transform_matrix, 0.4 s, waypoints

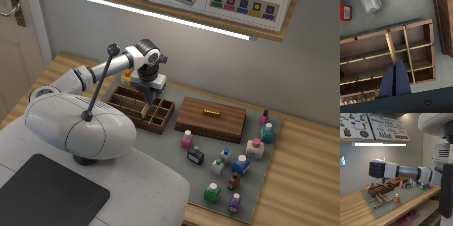R 717 211 94, 1 0 -100, 16 -99 1, 2. Base. Camera -230 -414 1303, 58 33 -75, 51 -86 1
matrix: 0.988 0.157 0.005 0.717 0.157 -0.988 -0.005 0.211 0.004 0.006 -1.000 0.094; gripper: 0.002
base: 0.000 0.000 0.000

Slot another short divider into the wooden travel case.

matrix: 0.988 0.153 0.002 0.717 0.153 -0.988 0.005 0.211 0.003 -0.004 -1.000 0.069; gripper: 0.000
base: -0.001 0.000 0.000
